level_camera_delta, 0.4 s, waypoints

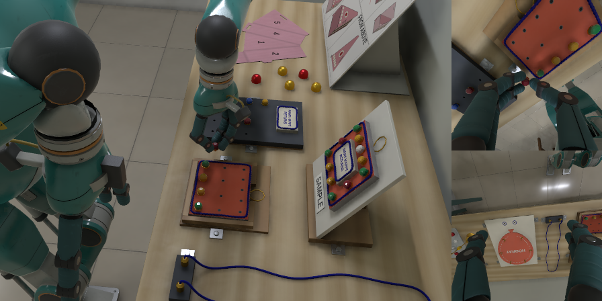R -131 480 365, 0 100 0, 15 0 99, 126, tips 0 -75 146, 12 74 147, -12 74 147. L 2 682 762, 0 100 1, -78 1 -63, 6, tips 0 13 146, 12 -9 147, -12 -11 147. Base. Camera 744, 2 68 74, 100 -3 0

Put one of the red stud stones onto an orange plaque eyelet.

R500500500500500500500 L510500410500500500494t500498499i500502499m500502499 B500500500
